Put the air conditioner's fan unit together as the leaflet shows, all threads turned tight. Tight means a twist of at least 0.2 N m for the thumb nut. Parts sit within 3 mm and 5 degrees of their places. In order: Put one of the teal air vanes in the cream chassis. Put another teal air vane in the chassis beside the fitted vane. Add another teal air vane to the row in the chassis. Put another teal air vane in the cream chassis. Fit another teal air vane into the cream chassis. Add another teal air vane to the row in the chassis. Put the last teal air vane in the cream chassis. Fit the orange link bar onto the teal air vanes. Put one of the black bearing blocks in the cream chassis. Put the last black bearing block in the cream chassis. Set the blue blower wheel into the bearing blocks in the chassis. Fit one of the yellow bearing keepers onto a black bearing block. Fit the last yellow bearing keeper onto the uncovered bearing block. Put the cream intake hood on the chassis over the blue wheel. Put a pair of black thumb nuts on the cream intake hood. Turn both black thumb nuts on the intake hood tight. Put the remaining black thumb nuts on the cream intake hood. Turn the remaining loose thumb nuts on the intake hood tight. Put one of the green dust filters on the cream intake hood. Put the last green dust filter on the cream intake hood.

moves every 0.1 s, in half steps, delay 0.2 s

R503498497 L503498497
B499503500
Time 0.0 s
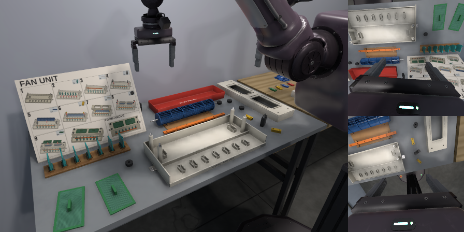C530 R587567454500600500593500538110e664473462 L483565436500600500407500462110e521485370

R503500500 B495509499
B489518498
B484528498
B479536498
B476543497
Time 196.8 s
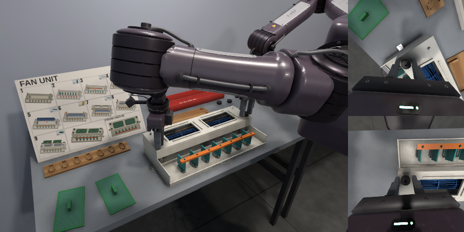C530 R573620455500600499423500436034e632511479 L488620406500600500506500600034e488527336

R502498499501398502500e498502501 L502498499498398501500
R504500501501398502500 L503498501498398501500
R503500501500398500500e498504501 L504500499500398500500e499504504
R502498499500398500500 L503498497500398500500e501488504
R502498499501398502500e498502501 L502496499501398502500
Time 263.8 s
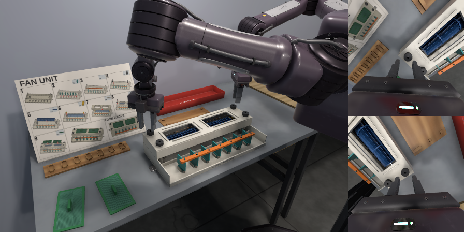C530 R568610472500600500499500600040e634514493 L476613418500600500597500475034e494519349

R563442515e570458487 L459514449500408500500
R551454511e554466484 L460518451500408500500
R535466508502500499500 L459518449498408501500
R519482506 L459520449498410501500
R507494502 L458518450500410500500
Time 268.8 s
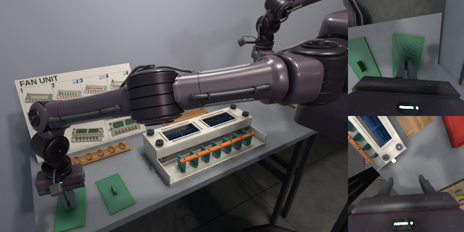C530 R586591476500600500499500600070e657501490 L426640359500600500404500470007e493544339

L576446559500534500500
L579448562500536500500
L579450562499536498500
L577448563499536498500
L578448565502536499500e501484502
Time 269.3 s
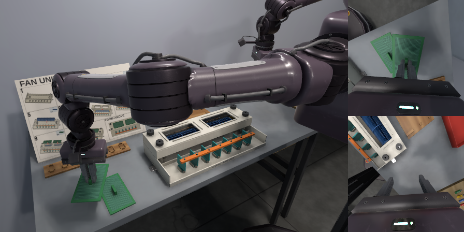C530 R586591476500600500499500600070e657501490 L442626372499600500400499496007e496536326

L580450564502536499500e498474511
L582458563499538498500e494470524
L582468565499538498500e492470531
L584482569500538500500e491470540
L585494568500540500500e490476547
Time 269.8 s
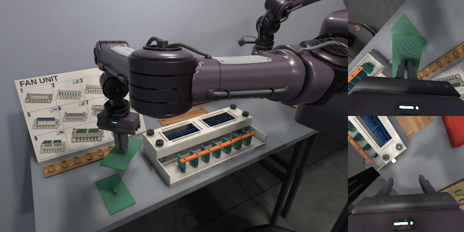C530 R586591476500600501499499600070e656501490 L463613390499600500405500531007e496530326

L585498568499540498500e489482555
L586498570501540497500e490484564
L589498571502540499500e494470570
L586500570500540500500e497470578
L583500567500538500500e501478581
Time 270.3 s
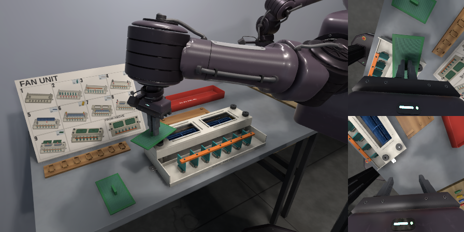C530 R586591476500600501499499600070e656501490 L486611410500600500423500564007e494524339

L579504562502536499500e505484575
L553518540502524499500e504500556
L526528518500512500500
L507520506
hold
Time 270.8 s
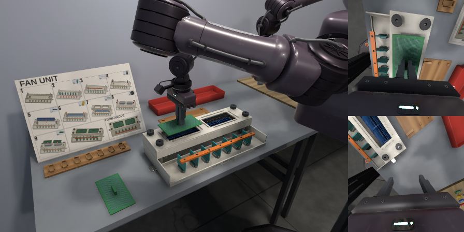C530 R586591476500600500499500600070e657501490 L506614426500600500448500586007e494519358

hold
hold
hold
L501498497
L501500497
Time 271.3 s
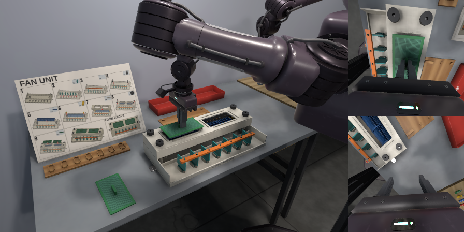C530 R586591476500600500499500600070e657501490 L507616427500600500450500586007e494520360

L499504498
L499508496
L499508498
L499508498502500499500
L501510497
L503510497
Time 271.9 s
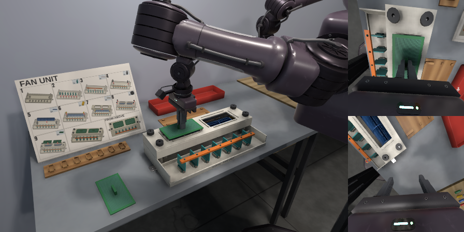C530 R586591476500600500499500600070e657501490 L507618427500600500450500586007e494521360

L502508499
L502506499
hold
hold
L502498499
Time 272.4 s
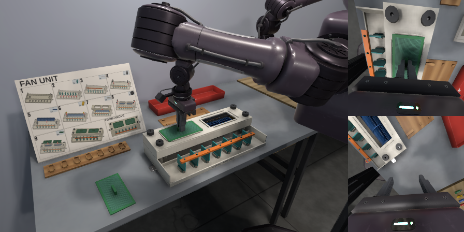C530 R586591476500600500499500600070e657501490 L506620427500600500450500586007e493522360

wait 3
L502500499500500500513
hold
hold
L504502499
hold
hold
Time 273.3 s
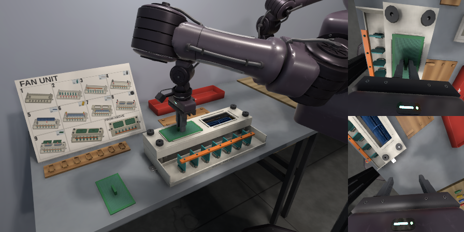C530 R586591476500600500499500600070e657501490 L506620427500600500450500586020e493522360

L501498497
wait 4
L502496499
L502490499
L502474499
L494462489500506500510
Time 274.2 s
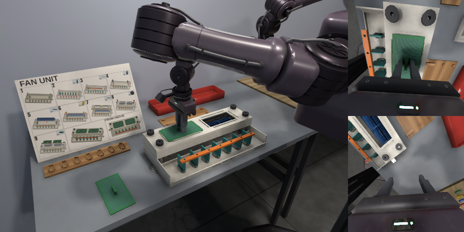C530 R586591476500600500499500600070e657501490 L507620427500600500450500586020e493522360

L474460469500524500500
L453468449500540500500
L439486433500552500500
L429500426500558500500e504502430
L427504425500560500500
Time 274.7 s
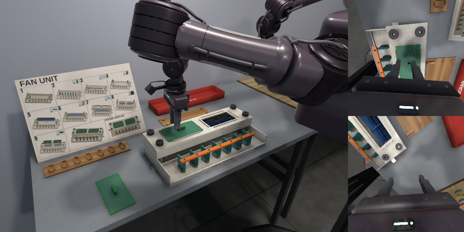C530 R586591476500600500499500600070e657501490 L499612419500600500470500595030e494519351

L429506426500562500500
L431514425501562502500
L432522427501560502500
L435532430498558501500
L436538432499556503500e506532470
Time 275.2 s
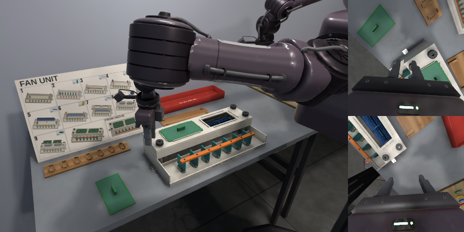C530 R586591476500600500499500600070e657501490 L479615399500600501527499596030e496523331

L437546436501556502500e504536477
L440550437500554500500e503532484
L443550440501550502500e502526489
L452546446501544502500e499522498
L467534463501532502500
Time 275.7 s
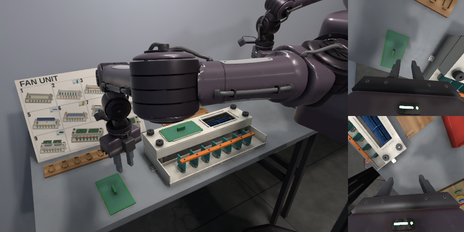C530 R586591476500600500499500600070e657501490 L461627380501600500571499570030e498532322

L483522478501518502500
L495508491
L502500499500502500500
L503498501
hold
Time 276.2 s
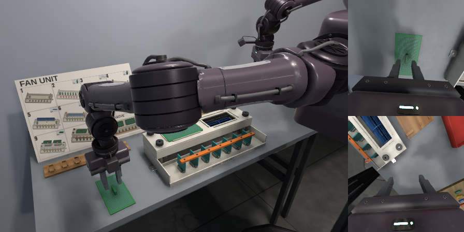C530 R586591476500600500499499600070e657501490 L454635373500600501584500554030e498535321

L503504501
L503516503498500501500
L503528503e491512516
L503530503
L503524501
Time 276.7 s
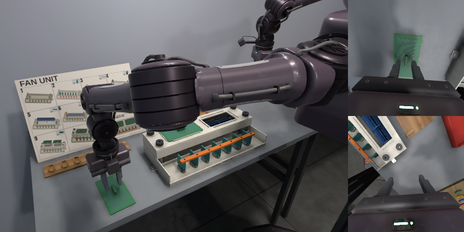C530 R586591476500600501499499600070e657501490 L454637374500600500584500554030e497535322

L502510499
hold
hold
L503498501500500500470
L503498501
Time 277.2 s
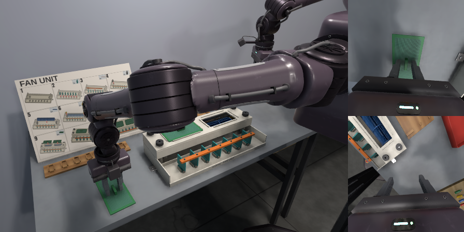C530 R586591476500600501499499600070e657502490 L454642374500600500584500554030e496537324

hold
hold
hold
hold
hold
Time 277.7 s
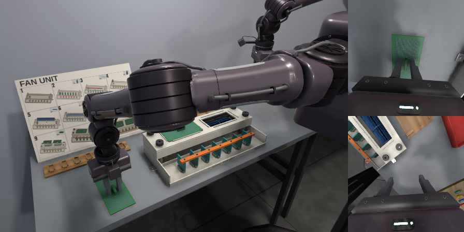C530 R586591476500600500499500600070e657502490 L454642374500600500584500554016e496537324

hold
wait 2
L505478502501498502500
L511458507501494502500
L532442522500486500500
L551434539500478500500
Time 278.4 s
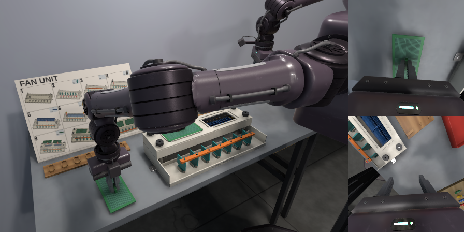C530 R586591476500600500499500600070e657502490 L454639375499600500584500555007e497537323

L561432548500474500500
L563434549499472498500
L567436552499470498500
L568440556500468500500
L571450557499466498500e487474535
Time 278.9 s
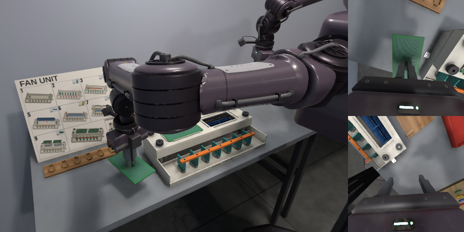C530 R586591476500600500499500600070e657502490 L468622386500600500569500572007e498535321

L576460561499464498500e486460548
L580474564500464500500e487456556
L582486563500462500500e488460560
L582492563500460500500e489466568
L582496563500460500500e491476578
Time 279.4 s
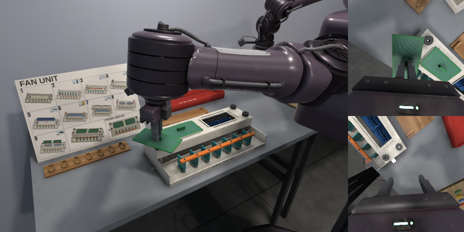C530 R586591476500600501499499600070e656501490 L488611403500600500542500591007e495527330

L582496565502462499500e495482583
L582498565502462499500e503470587
L580498566500462500500e507474592
L580498566500460500500e509488593
L582500563502460499500e515496591
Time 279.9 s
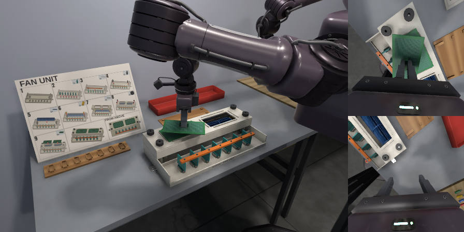C530 R586591476500600501499499600070e656501490 L511611421499600500506500600007e494518351

L580500564502462499500e521496590
L580500564500462500500e531488593
L582502563500462500500e537490593
L579506562500462500500e536504585
L570510557502466499500e537516576
